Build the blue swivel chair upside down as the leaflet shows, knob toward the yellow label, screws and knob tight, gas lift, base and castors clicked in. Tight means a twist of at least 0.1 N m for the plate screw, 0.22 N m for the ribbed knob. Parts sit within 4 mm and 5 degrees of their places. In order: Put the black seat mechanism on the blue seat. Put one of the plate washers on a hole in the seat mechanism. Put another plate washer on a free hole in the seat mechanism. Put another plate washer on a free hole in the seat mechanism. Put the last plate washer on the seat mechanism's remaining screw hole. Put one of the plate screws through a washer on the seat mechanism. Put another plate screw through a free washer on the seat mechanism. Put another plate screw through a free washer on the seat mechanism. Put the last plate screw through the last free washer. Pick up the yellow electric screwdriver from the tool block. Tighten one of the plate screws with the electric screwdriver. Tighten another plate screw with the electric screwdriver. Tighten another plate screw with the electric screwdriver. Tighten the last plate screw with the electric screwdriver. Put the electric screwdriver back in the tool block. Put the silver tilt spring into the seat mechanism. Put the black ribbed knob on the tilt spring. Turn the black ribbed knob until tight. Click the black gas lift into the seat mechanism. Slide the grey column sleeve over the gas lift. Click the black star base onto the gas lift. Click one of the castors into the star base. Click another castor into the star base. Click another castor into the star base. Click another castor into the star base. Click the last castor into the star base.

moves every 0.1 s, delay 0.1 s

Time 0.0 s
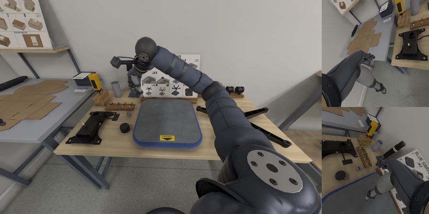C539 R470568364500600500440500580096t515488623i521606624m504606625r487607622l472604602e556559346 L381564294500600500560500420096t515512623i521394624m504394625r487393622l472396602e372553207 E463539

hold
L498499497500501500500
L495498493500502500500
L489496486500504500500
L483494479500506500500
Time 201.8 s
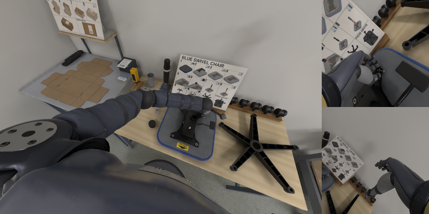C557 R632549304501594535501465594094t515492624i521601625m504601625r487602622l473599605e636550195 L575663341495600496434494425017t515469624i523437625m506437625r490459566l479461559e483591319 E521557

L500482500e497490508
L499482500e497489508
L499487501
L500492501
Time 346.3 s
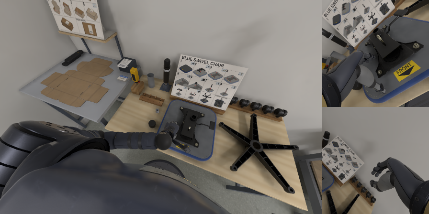C557 R632549304501594534501466594017t515531624i523562625m506563625r490540566l479539560e636550195 L520661304502600504456504410096t515512623i521395625m504394625r487394622l472398604e427624283 E521557

L491492515t500486501i500513500m500512500r500511500l500511504
L486488523501500502500t500495500i500511500m500512500r500505500
L481484531t500495500i500505500m500505500r500505500e484485520
L477481538501500502500i500503500m500505500r500505500
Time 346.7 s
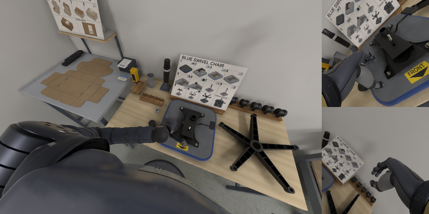C557 R632549304501594534501466594017t515531624i523562625m506563625r490540566l479539560e636550195 L515657311500600505455504411070t515496624i521412625m504410625r488408622l473414610e424622286 E521557

L475479542501500503500t500496500m500499500r500505500
L474478543500501503500t500499500m500502500
L473478543500501503500
L473478543501500502500
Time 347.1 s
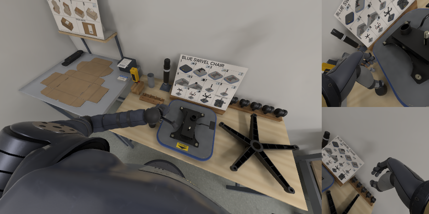C557 R632549304501594534501466594017t515531624i523562625m506563625r490540566l479539560e636550195 L504648330496600505455503411064t515492624i521413625m504412625r488413622l473415610e415613295 E521557

L473478543501500502500e480472516
L472478542501500503500e481471515
L472478542501500503500
L472478542501500502500
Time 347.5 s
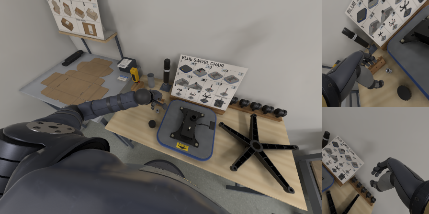C557 R632549304501594534501466594017t515531624i523562625m506563625r490540566l479539560e636550195 L492639348492600506454502411064t515493624i521413625m504413625r488413622l473415610e407601302 E521557

L473478543501500502500
L473479543501500503500
L473479544501500503500
L474480544501500503500
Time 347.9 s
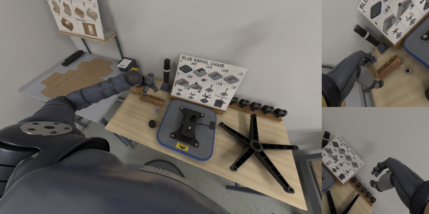C557 R632549304501594534501466594017t515531624i523562625m506563625r490540566l479539560e636550195 L479629367489599507454501411064t515493624i521413625m504413625r488413622l473415610e401591306 E521557

L474481544501501503500
L473481544501501503500
L473482544502500502500
L473486544502500502500
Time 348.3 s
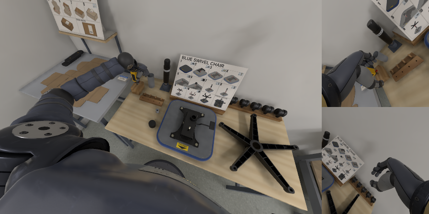C557 R632549304501594534501466594017t515531624i523562625m506563625r490540566l479539560e636550195 L468621386484598509453500412064t515493624i521413625m504413625r488413622l473415610e401585311 E521557

L472490544501500502500
L473494542501500502500
L476499536501500502500
L482503528
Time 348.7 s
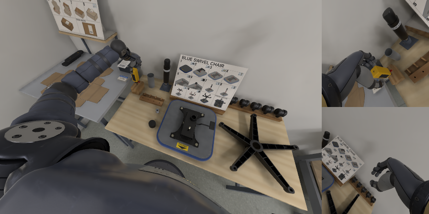C557 R632549304501594534501466594017t515531624i523562625m506563625r490540566l479539560e636550195 L456617404482598510453500412064t515493624i521413625m504413625r488413622l473415610e404582315 E521557

L487505519501500501500
L494506510
L498505504501500501500
hold
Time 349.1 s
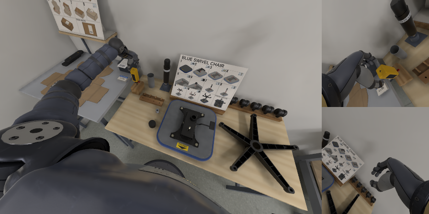C557 R632549304501594534501466594017t515531624i523562625m506563625r490540566l479539560e636550195 L451620412481598510453500412064t515493624i521413625m504413625r488413622l473415610e408581318 E521557

hold
hold
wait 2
L499503500500499500500
L498506501500497500500
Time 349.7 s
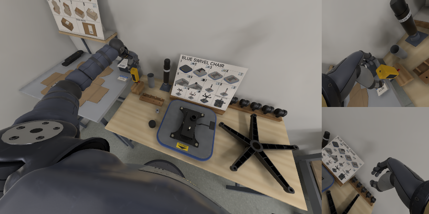C557 R632549304501594534501466594017t515531624i523562625m506563625r490540566l479539560e636550195 L451620412480597511453500412064t515493624i521413625m504413625r488413622l473415610e408582318 E521557

L498512502500496500500
L499518502500496500500
L499523501
L500526501500499500500
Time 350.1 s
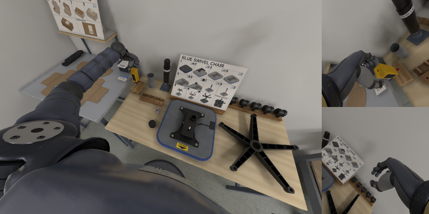C557 R632549304501594534501466594017t515531624i523562625m506563625r490540566l479539560e636550195 L450625412480597509458500409064t515493624i521413625m504413625r488413622l473415610e409583318 E521557

L499527500e502507498
L500526500e502506498
L500523500
L501519500
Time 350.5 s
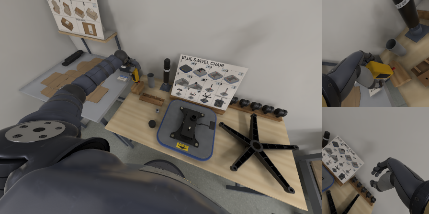C557 R632549304501594534501466594017t515531624i523562625m506563625r490540566l479539560e636550195 L450636413479597509458500409064t515493624i521413625m504413625r488413622l473415610e410586317 E521557

L500513500
L500507499
hold
L500501500
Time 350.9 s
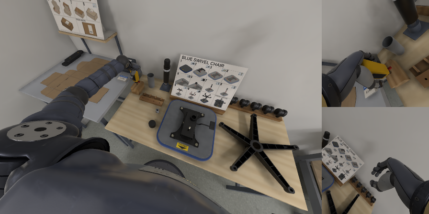C557 R632549304501594534501466594017t515531624i523562625m506563625r490540566l479539560e636550195 L450642413480597509458500409064t515493624i521413625m504413625r488413622l473415610e411589316 E521557

hold
hold
L500499500t500496500i500504500m500504500r500504500l500499499
Lt500495500i500505500m500505500r500505500
Lt500495500i500505500m500505500r500505500l499499499
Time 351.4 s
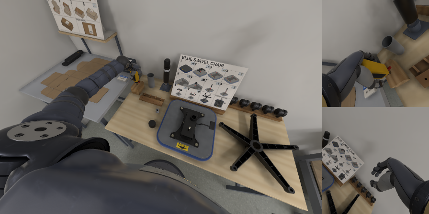C557 R632549304501594534501466594017t515531624i523562625m506563625r490540566l479539560e636550195 L450642413480597509458500409062t515492624i521414625m504414625r488414622l473415610e412589316 E521557

Lt500496500i500505500m500505500r500505500l499498498
Lt500496500i500505500m500505500r500505500l499497498
Lt500496500i500505500m500505500r500505500
Lt500496500i500505500m500505500r500505500l500503499
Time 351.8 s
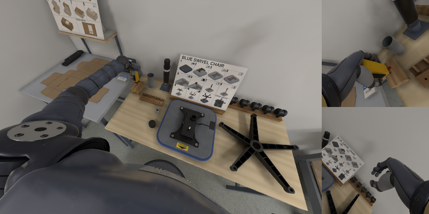C557 R632549304501594534501466594017t515531624i523562625m506563625r490540566l479539560e636550195 L450642413480597509458500409050t515486624i521421625m504421625r488421622l473416610e411589316 E521557

Lt500496500i500505500m500505500r500505500l500505500
Lt500496500i500505500m500505500r500505500l500506500
Lt500496500i500502500m500505500r500505500l500506500
Lt499500500i500501500m499500500r500505500l500506500
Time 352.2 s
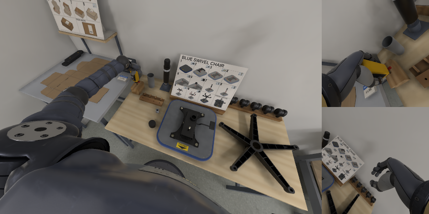C557 R632549304501594534501466594017t515531624i523562625m506563625r490540566l479539560e636550195 L450642413480597509458500409040t515482624i521426626m504427625r488427622l473420609e411589316 E521557

Lt501483497i499510498m500504499l500508500
Lt503466489i499519495m500509497
Lt505455481i499526492m501513495l500504500
Lm501514495
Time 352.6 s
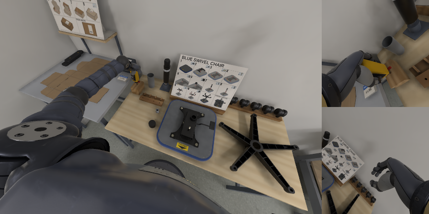C557 R632549304501594534501466594017t515531624i523562625m506563625r490540566l479539560e636550195 L450642413480597509458500409036t515479624i521427625m504427625r488432622l472429609e411589316 E521557

Lt504457481i499529491m501517495r500503500l500503500
hold
Li500530490m500517494
hold
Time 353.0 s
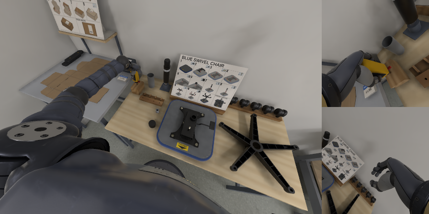C557 R632549304501594534501466594017t515531624i523562625m506563625r490540566l479539560e636550195 L450642413480597509458500409035t516477624i520426626m504427626r488433622l472432609e411589316 E521557

hold
L500496500
L500491500
L500482500
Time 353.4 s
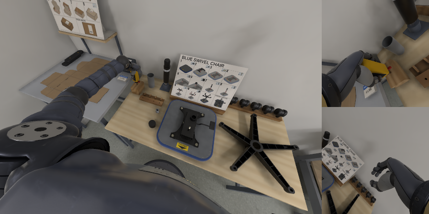C557 R632549304501594534501466594017t515531624i523562625m506563625r490540566l479539560e636550195 L450642413480597509458500409035t516477624i522427626m504427626r488434622l472433609e411589316 E521557

L500475499
L500468499
L501464499
L504465498
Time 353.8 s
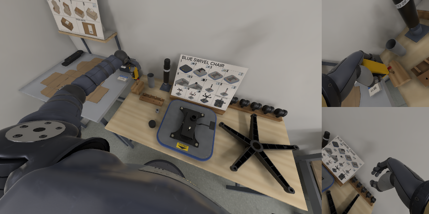C557 R632549304501594534501466594017t515531624i523562625m506563625r490540566l479539560e636550195 L450633412480597509458500409035t515477624i522427626m504427626r488434622l472433609e410586317 E521557

L509469495500501500500
L518474490500502500500
L526479485500502500500
L536485479500503500500
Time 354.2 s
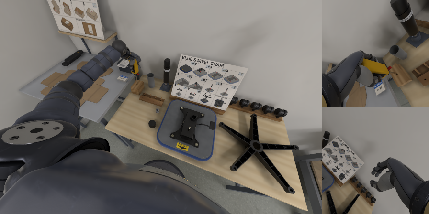C557 R632549304501594534501466594017t515531624i523562625m506563625r490540566l479539560e636550195 L454620410480597510457500410035t515477624i522427626m504427626r488434622l472433609e409582318 E521557

L542490475500505500500
L545493474500506500500e510503505
L546494473500506500500e513503506
L547495473499506500500e517505506
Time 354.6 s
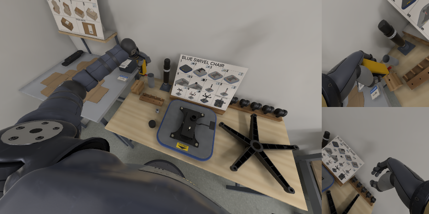C557 R632549304501594534501466594017t515531624i523562625m506563625r490540566l479539560e636550195 L471615401480597512451501413035t515477624i522427626m504427626r488434622l472433609e412583320 E521557

L547496473499507500500e520506507
L547497473500508500500
L546497473500508500500
L546497472500508500500
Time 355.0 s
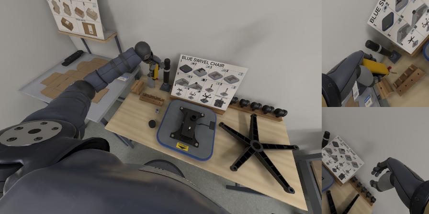C557 R632549304501594534501466594017t515531624i523562625m506563625r490540566l479539560e636550195 L492614389482597513443500418035t515477624i522427626m504427626r488434622l472433609e420586323 E521557

L546497473500508499500
L547498473500508499500
L547499473499507500500
L547500472500507500500
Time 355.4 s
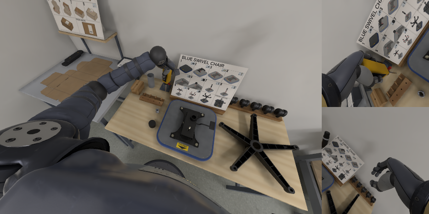C557 R632549304501594534501466594017t515531624i523562625m506563625r490540566l479539560e636550195 L512613378484597515433500426035t515477624i522427626m504427626r488434622l472433609e432589325 E521557

L546501472500507500500e532503503
L546501473500508500500e533501503
L546500473500508500500e535501501
L546501473500507499500e536501499
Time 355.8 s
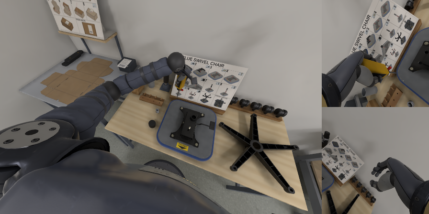C557 R632549304501594534501466594017t515531624i523562625m506563625r490540566l479539560e636550195 L533614366485597517425500433035t515477624i522427626m504427626r488434622l472433609e446590327 E521557

L546501473500507499500
L546502473500508500500
L546502473500509500500
L544504474500509499500
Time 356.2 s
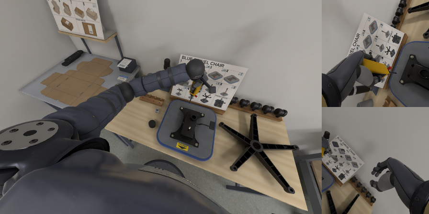C557 R632549304501594534501466594017t515531624i523562625m506563625r490540566l479539560e636550195 L553615355487597518418500442035t515477624i522427626m504427626r488434622l472433609e462591326 E521557

L540507475500510499500
L533508480500509499500
L524508485500508500500
L515507491500505500500t506457481m501518494
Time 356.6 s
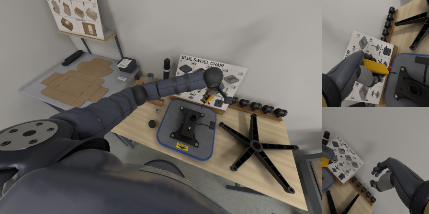C557 R632549304501594534501466594017t515531624i523562625m506563625r490540566l479539560e636550195 L570618345490598519411500454035t515477624i522427626m504427626r488434622l472433609e476591322 E521557

L507505495501503499500
L502502498
hold
hold
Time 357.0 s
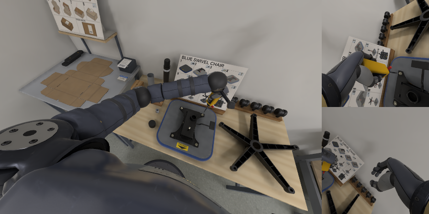C557 R632549304501594534501466594017t515531624i523562625m506563625r490540566l479539560e636550195 L575621342491597521409500459035t516478624i522427626m505427626r488435622l472433609e479592320 E521557

hold
hold
L499504498
L498510497
L497512497
